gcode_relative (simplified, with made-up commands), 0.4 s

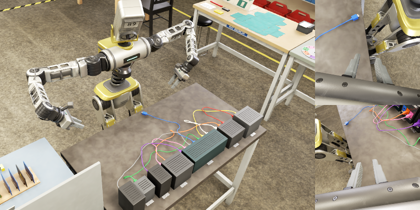R 288 -454 225, 14 69 -71, 98 -19 1, 26. L 226 238 125, -19 -58 -79, -95 33 -1, 37. Base. Camera 1287 -929 1289, -54 54 -65, 66 75 8

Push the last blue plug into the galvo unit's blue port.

T1 G91 G1 X-5.8 Y-3.8 Z2.1 A0.4 B0.1 C0.5 S25.8
